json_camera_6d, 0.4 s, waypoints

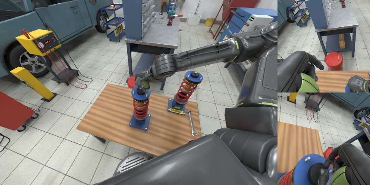R 15 -19 525, 0 64 77, -62 -60 51, 6, tips 17 32 106, 18 62 108, 7 45 62, -10 42 56, -22 41 51. L -97 -214 204, 37 56 74, 14 76 -64, 44, tips 15 -6 124, 15 -87 126, 6 -43 74, -10 -40 66, -22 -39 60. Base. Camera 1423, 0 -64 -77
{"right": {"position": [0.015, -0.019, 0.525], "rotation": [-0.788, 0.473, -0.393, -0.615, -0.601, 0.510], "gripper": 0.006, "thumb": [0.017, 0.032, 0.106], "index": [0.018, 0.062, 0.108], "middle": [0.007, 0.045, 0.062], "ring": [-0.010, 0.042, 0.056], "little": [-0.022, 0.041, 0.051]}, "left": {"position": [-0.097, -0.214, 0.204], "rotation": [0.919, -0.339, -0.202, 0.139, 0.758, -0.637], "gripper": 0.044, "thumb": [0.015, -0.006, 0.124], "index": [0.015, -0.087, 0.126], "middle": [0.006, -0.043, 0.074], "ring": [-0.010, -0.040, 0.066], "little": [-0.022, -0.039, 0.060]}, "base": [0.000, 0.000, 0.000]}

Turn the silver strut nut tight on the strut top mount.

{"right": {"position": [0.015, -0.016, 0.526], "rotation": [-0.985, -0.131, 0.111, 0.172, -0.755, 0.632], "gripper": 0.000, "thumb": [0.018, 0.036, 0.104], "index": [0.019, 0.054, 0.105], "middle": [0.007, 0.045, 0.062], "ring": [-0.010, 0.042, 0.057], "little": [-0.021, 0.041, 0.052]}, "left": {"position": [-0.098, -0.214, 0.204], "rotation": [0.919, -0.339, -0.203, 0.139, 0.759, -0.636], "gripper": 0.045, "thumb": [0.014, -0.006, 0.125], "index": [0.015, -0.087, 0.126], "middle": [0.006, -0.043, 0.074], "ring": [-0.010, -0.040, 0.065], "little": [-0.021, -0.039, 0.060]}, "base": [0.000, 0.000, 0.001]}
